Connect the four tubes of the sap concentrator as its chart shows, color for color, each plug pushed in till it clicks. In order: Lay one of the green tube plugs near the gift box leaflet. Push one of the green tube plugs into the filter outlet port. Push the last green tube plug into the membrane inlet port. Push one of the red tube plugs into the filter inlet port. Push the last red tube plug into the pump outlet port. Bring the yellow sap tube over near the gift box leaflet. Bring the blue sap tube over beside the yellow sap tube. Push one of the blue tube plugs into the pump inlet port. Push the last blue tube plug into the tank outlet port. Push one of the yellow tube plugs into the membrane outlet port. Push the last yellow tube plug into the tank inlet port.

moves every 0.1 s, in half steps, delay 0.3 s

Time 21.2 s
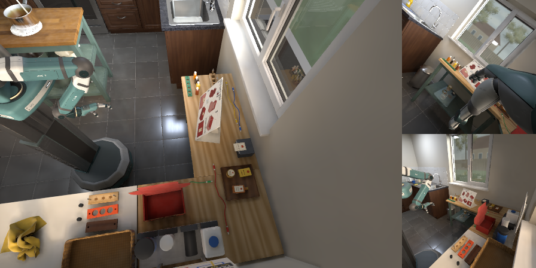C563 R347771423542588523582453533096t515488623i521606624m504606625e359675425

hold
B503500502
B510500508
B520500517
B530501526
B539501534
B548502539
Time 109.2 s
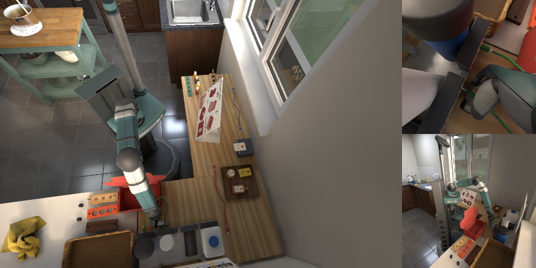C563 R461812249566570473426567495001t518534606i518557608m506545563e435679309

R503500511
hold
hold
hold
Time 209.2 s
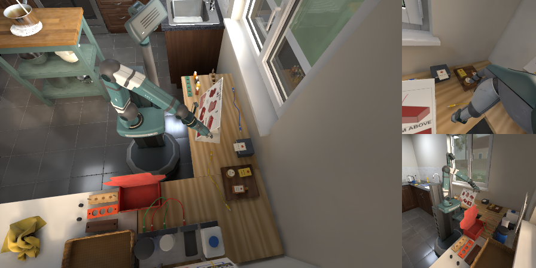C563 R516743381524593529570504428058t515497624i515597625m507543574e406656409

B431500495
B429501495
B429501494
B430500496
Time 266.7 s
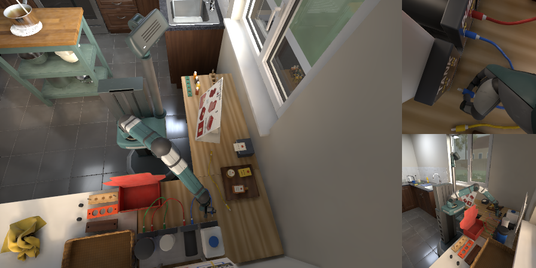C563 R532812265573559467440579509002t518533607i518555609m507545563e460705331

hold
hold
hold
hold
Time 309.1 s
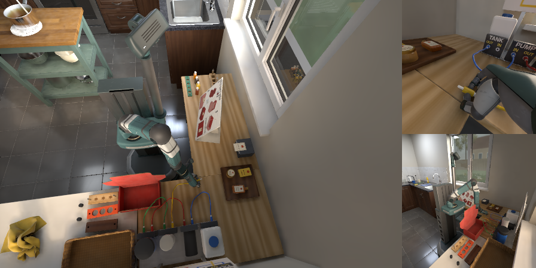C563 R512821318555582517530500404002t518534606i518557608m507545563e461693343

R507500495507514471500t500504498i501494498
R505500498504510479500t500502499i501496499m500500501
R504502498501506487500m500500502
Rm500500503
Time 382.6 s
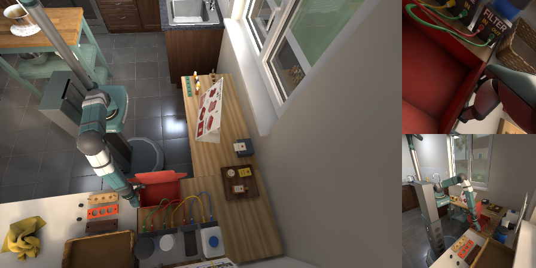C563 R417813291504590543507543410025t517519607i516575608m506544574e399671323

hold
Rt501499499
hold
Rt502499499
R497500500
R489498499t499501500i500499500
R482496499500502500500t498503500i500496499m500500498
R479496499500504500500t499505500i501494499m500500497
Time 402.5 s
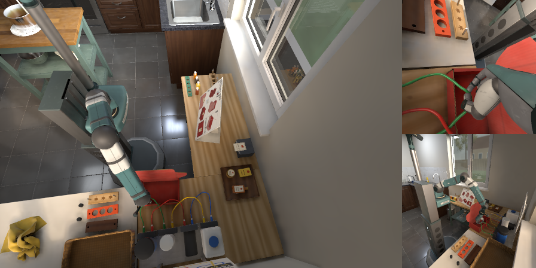C563 R434801285534592480434539564000t517535607i519552608m507545563e411672328

Rt499480501i497524501m499500509
Rt499488500
hold
Ri500501500
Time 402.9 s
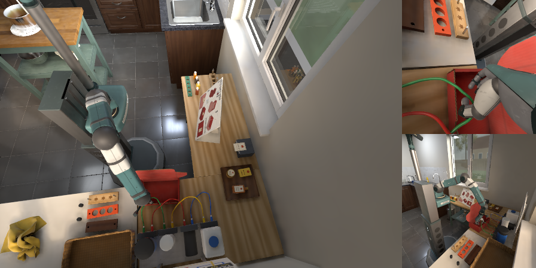C563 R434801285535592480434539564026t516518610i516575610m506543571e411672328

R500498500
R504484499495494497500
R506470498490488490500
R506462498487484490500
R506464498487484490500
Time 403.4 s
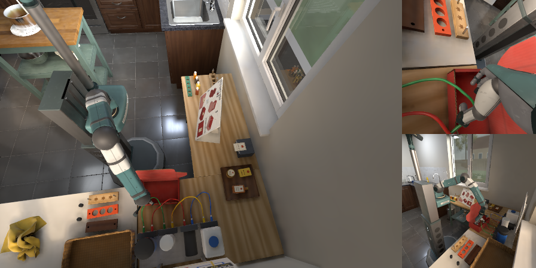C563 R434801285535592480433539563034t515513610i515580610m506544574e411671329

R506466495487486490500
R505470496488488491500
R502482499493492495500
hold
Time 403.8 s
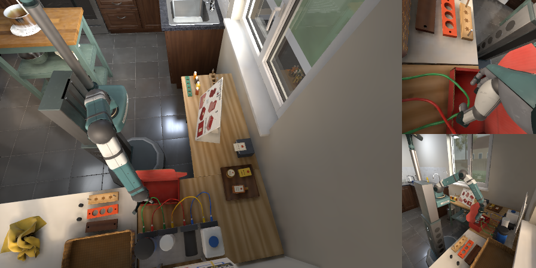C563 R436793284544586476430550552034t515513610i515580610m506544574e409662333

hold
hold
hold
R506500501502480499500
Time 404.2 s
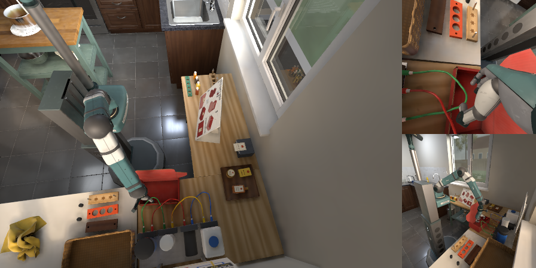C563 R436790284548584475430554546034t515513610i515580610m506544574e408659334

R511502501503460498500
R514504502502446496500
R517504502502436493500
R518504501503430495500
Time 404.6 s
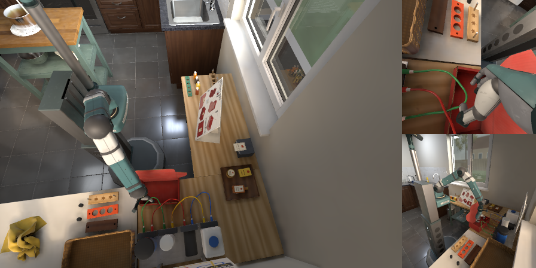C563 R437790284551584480426554539034t515513610i515580610m506544574e408660333

R518504501503428495500
R521504501502428493500
R520504502502430493500
R520504502503432495500
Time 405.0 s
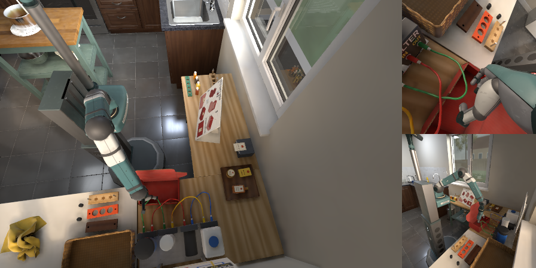C563 R441791286557582509418557502034t515513610i515580610m506544574e409662332

R520502502502438496500
R516502500502450496500
R511502501500464497500
R506500501500482497500
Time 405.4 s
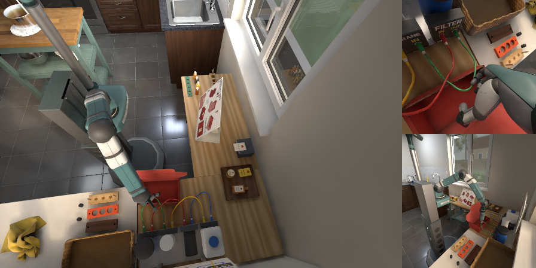C563 R445791287547579538430560462034t515513610i515580610m506544574e411665331

R503500500500494500500
R500500500
hold
hold
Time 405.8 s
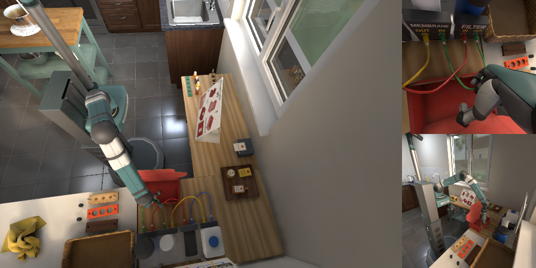C563 R447792288539578549441562448034t515513610i515580610m506544574e412666331

R500512500
R500526500
R500532500
R500532500
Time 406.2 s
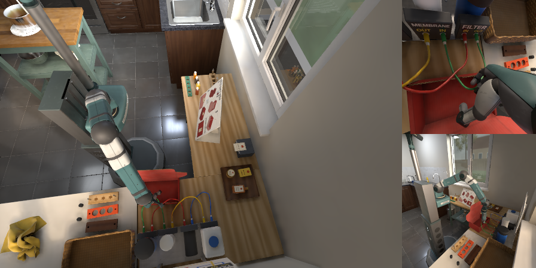C563 R447793288539578549441562448034t515513610i515580610m506544574e412667331

R500532500
R500536500
R501530494500500500500i499504501
R501520489
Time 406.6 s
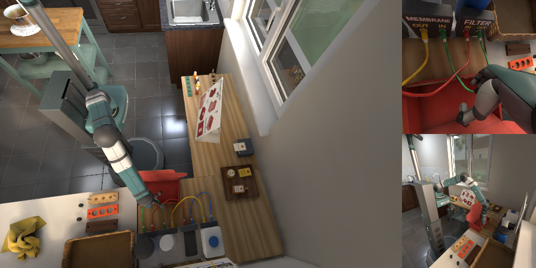C563 R447799288539578548441562448032t515513610i516577610m506544574e413672329

R500506484
R500500484
R504500482
R504500482500502500500
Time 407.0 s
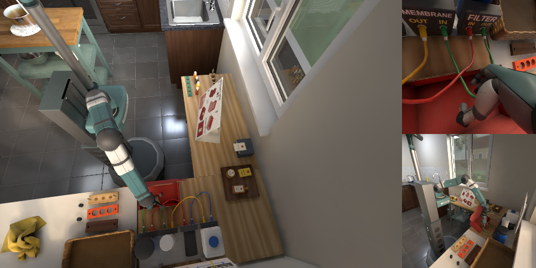C563 R448803286539578548441562448034t515513610i515580611m506544574e413676328

R505500483i500501500
R505500483
R504500482
R503500485
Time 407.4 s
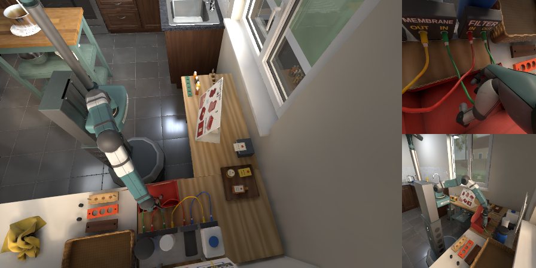C563 R449803283540578548440562449034t515513610i515581611m506544574e413678327

R501500489
hold
hold
hold
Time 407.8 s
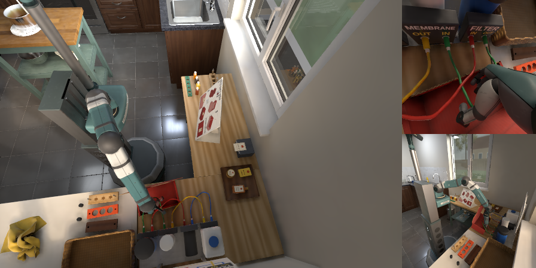C563 R450803280540578548440562449034t515513610i515581611m506544574e413680326

hold
R502500499
R503498500
R506498501500498500500
R507498502
R507498502
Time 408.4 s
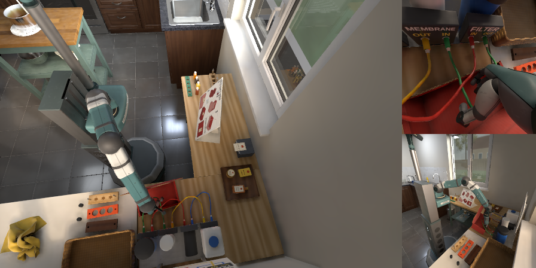C563 R450803280540578548440562449034t515513610i515581611m506544574e413680326

R506496501500498500500
R506496501
R506498501500498500500i500500499
R504500502
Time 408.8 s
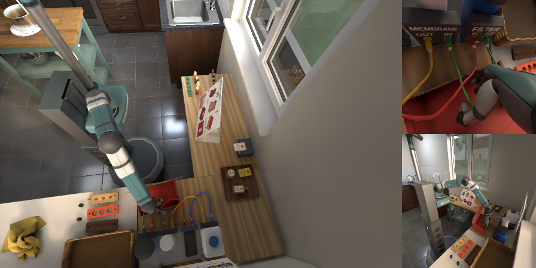C563 R451802281540578548440562449034t515513610i515581611m506544574e414680327

R501500502500498500500i500499500
hold
hold
hold
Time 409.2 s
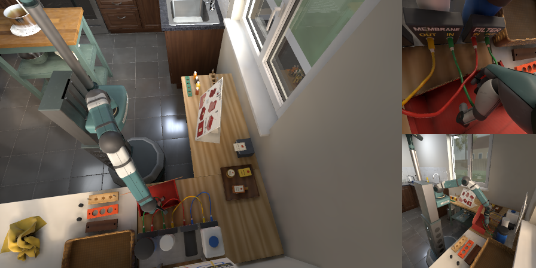C563 R452802281539578548441562448034t515513610i515581610m506544574e414680327

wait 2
R500500503
R499498506
R499498508
R497498510
R496498508
